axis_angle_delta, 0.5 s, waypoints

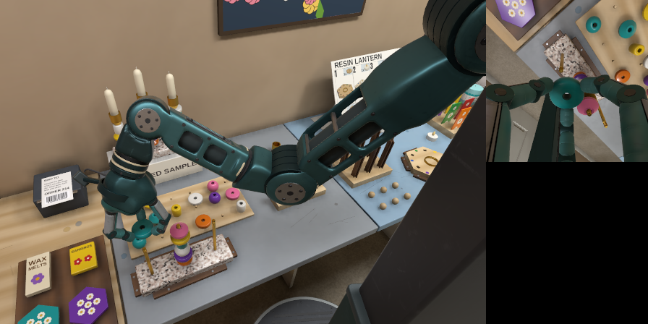R 100 476 202, 1 -1 -100, 69 -72 2, 38, tips 0 -28 152, 24 14 151, -24 14 152. Base. Camera -283 315 730, 73 -7 -68, -7 -100 3

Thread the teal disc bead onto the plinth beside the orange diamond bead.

position: -0.7 0.7 0.0; rotation: 0.21 0.17 0.96 2.6; gripper: 2.3; thumb: 0.0 1.3 -0.5; index: -1.6 -0.9 -0.7; middle: 1.7 -1.0 -0.8
base: 0.0 0.0 0.1
